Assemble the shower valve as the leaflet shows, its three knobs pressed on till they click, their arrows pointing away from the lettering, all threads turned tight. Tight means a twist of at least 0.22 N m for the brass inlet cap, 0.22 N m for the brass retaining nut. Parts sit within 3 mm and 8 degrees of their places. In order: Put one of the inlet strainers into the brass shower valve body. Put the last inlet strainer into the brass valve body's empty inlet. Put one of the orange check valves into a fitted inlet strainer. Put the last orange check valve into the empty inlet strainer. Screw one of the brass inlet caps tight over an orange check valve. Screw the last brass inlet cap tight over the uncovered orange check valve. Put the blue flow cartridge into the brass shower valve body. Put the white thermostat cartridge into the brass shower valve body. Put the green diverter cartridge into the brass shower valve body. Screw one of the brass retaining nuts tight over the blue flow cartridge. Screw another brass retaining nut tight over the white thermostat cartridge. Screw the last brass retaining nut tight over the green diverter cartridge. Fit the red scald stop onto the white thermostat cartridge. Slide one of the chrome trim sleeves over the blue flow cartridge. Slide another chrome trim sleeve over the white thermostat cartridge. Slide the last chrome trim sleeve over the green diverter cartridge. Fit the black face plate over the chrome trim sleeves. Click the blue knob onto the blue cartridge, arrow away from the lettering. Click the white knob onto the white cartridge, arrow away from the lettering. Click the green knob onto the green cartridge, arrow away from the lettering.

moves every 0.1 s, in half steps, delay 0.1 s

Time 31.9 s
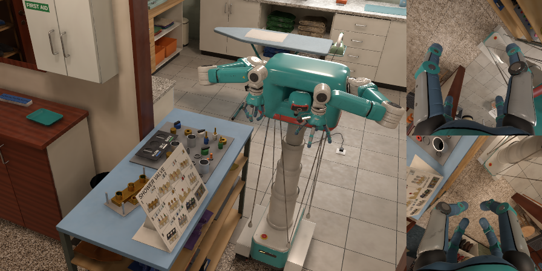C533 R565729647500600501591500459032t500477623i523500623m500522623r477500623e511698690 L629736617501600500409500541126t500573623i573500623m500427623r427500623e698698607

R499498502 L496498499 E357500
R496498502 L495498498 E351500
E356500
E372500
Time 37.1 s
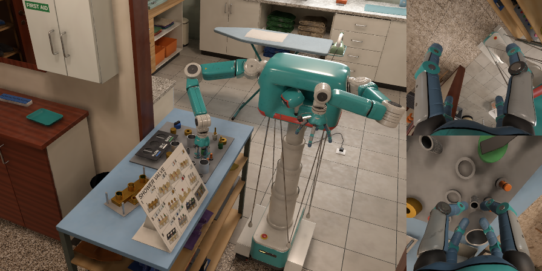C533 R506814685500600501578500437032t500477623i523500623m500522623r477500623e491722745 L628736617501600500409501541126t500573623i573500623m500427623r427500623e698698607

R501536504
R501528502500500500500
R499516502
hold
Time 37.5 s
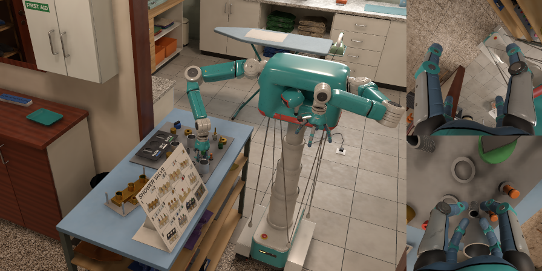C533 R506822686500600500578500437032t500477623i523500623m500522623r477500623e492727744 L628736617501600500409501541126t500573623i573500623m500427623r427500623e698698607

hold
Rt500505500i495500500m500495500r505500500
Rt500506500
Rt500506500i495500500m500494500r505500500
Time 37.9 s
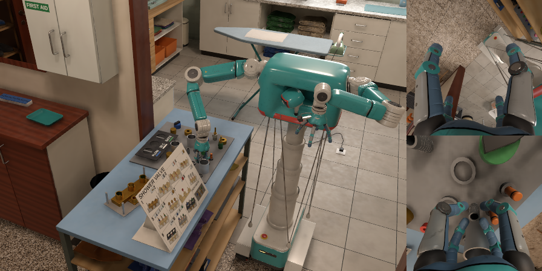C533 R506822686500600500578500437027t500480623i521500623m500520624r479500623e492727744 L628736617501600500409501541126t500573623i573500623m500427623r427500623e698698607

R502498501t500506500i494500500m500494500r506500500
Rt500506500i494500500m500494500r506500500
Rt500506500i494500500m500494500r506500500
Rt500501499m500499499
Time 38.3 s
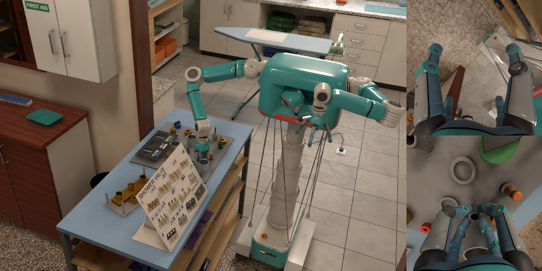C533 R506823686500600500578500437016t500486624i515500624m500515624r485500624e492727744 L628736617501600500409501541126t500573623i573500623m500427623r427500623e698698607

Rt500505497i493500496m500492496r507500496
Rt500510494i487500492m500485492r513500492
Rt500513493i483500489m500481489r517500489
Rm500482490r517500491
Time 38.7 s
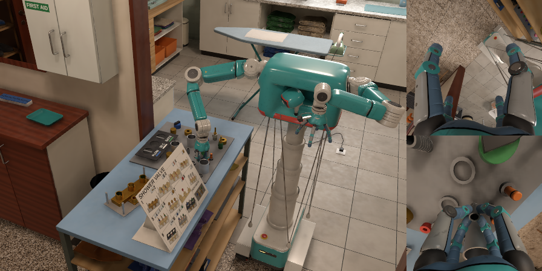C533 R506823686500600500578500437013t500487623i514500623m500514624r486500623e492727744 L628736617501600500409501541126t500573623i573500623m500427623r427500623e698698607

Ri484500491r516500491
hold
hold
R500474500
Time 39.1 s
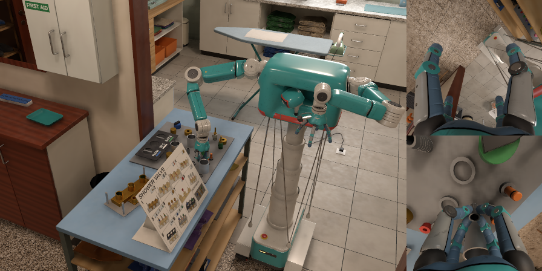C533 R506823686500600500578500437013t500487623i513500623m500513623r487500623e492727744 L628736617501600500409501541126t500573623i573500623m500427623r427500623e698698607

R500448500
R496422501
R485414502
R447432497500496500500
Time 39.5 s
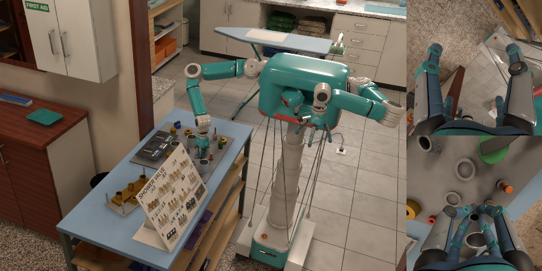C533 R505811686500600500578500437013t500487623i513500623m500513623r487500623e491718747 L628736617501600500409501541126t500573623i573500623m500427623r427500623e698698607

R407464492500494500500
R382484490500494500500
R376492492500494500500
R377494493500494500500
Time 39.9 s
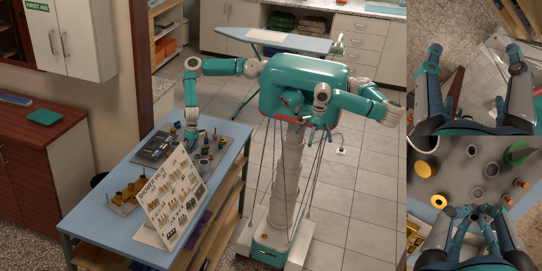C533 R485804684500600500580500440013t500487623i513500623m500513623r487500623e491716747 L628736617501600500409501541126t500573623i573500623m500427623r427500623e698698607

R386494493500494500500
R414496495500494500500
R443498496
R471498500499498502500
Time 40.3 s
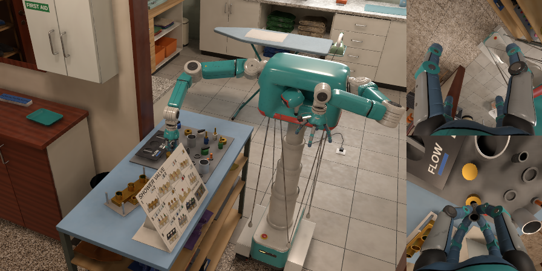C533 R463803682501600500582499443013t500487623i513500623m500513623r487500623e491720742 L628736617501600500409501541126t500573623i573500623m500427623r427500623e698698607

R491496502
hold
hold
hold
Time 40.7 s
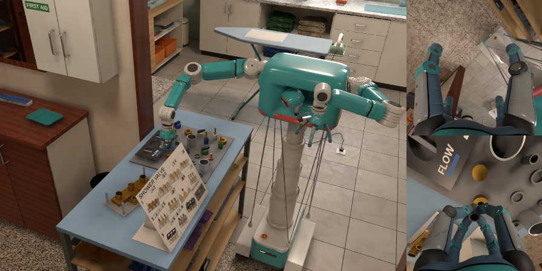C533 R461803682500600500583500444013t500487623i513500623m500513623r487500623e491720741 L628736617501600500409501541126t500573623i573500623m500427623r427500623e698698607

hold
R499498502
hold
hold
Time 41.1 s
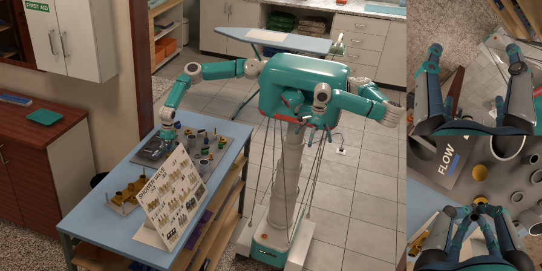C533 R461803682500600500583500444013t500487623i513500623m500513623r487500623e491720741 L628736617501600500409501541126t500573623i573500623m500427623r427500623e698698607

hold
R499498502 B504501502
B514501507
B528501514
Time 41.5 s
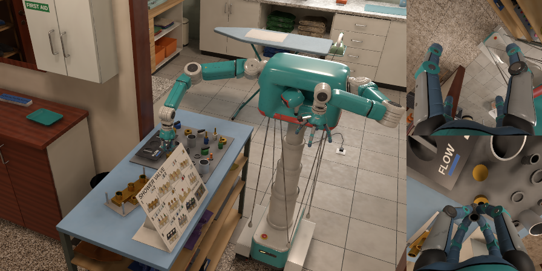C533 R460803681500600500583500444013t500487623i513500623m500513623r487500623e491720740 L628736617500600500408501540126t500573623i573500623m500427623r427500623e698698606

B542501517
B551501520
B555500524
B555501523
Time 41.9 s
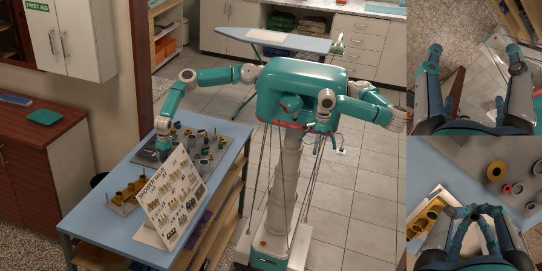C533 R457804648500600500587500451013t500487623i513500623m500513623r487500623e481720705 L629736597501600500405501533126t500573623i573500623m500427623r427500623e699698591

B550502519
B540503511
B527503500
B514504489
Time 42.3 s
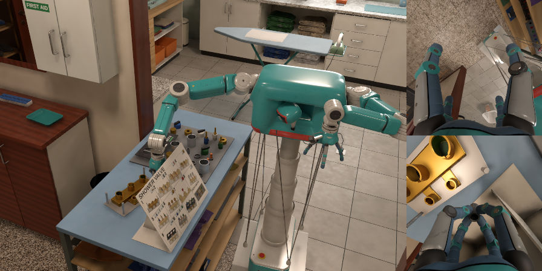C533 R455804614500600500591500459013t500487623i513500623m500513623r487500623e475720678 L631736579501600500403500524126t500573623i573500623m500427623r427500623e701698581

Ri485499492 B512504484
B522503485
B535502478
R499504488 B546501468
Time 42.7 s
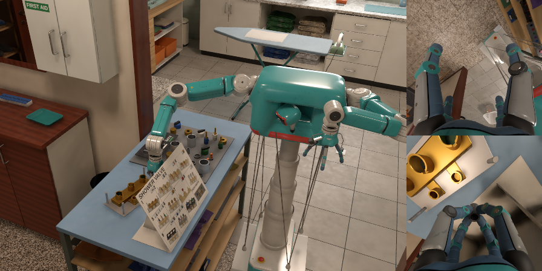C533 R453803614500600499590500457013t500487623i513500623m500513623r487500623e474720675 L629735576500600499403501526126t500573623i573500623m500427623r427500623e699697574

L494502493 B553500461
B556499460
B553497465
L501496503 B546496471
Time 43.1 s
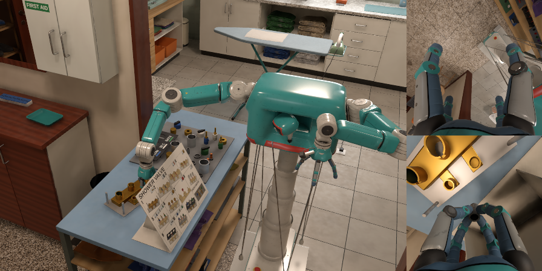C533 R442803602500600500587500450013t500487623i513500623m500513623r487500623e467720663 L614736549501600500406501533126t500573623i573500623m500427623r427500623e681698541

B535495481
R501496503 B521494495
L507494511
hold
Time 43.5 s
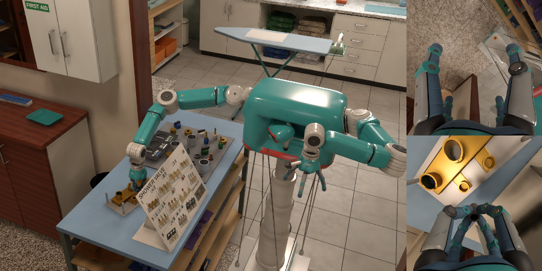C533 R434804601500600500583500445013t500487623i513500623m500513623r487500623e465720661 L602736537501600500408501539126t500573623i573500623m500427623r427500623e673697529

hold
hold
hold
hold
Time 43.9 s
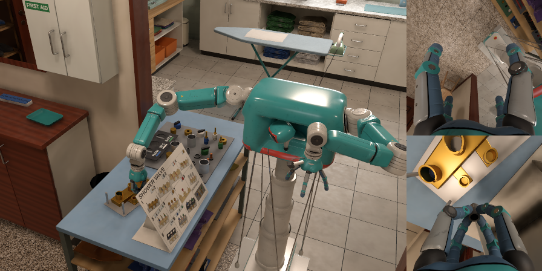C533 R435804598500600500584500446013t500487623i513500623m500513623r487500623e464720658 L604736537501600500407501538126t500573623i573500623m500427623r427500623e674698529

hold
hold
hold
hold
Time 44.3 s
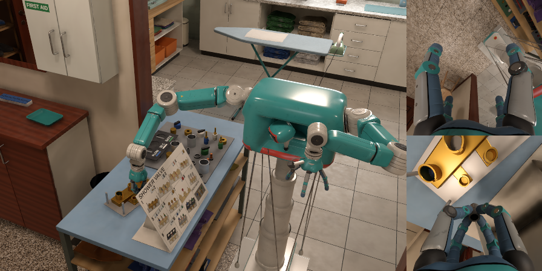C533 R435804598500600500584500446013t500487623i513500623m500513623r487500623e464720658 L605736538501600500407501538126t500573623i573500623m500427623r427500623e674698530

R483502520 B500500500
R467508540
R458510548
R465508539
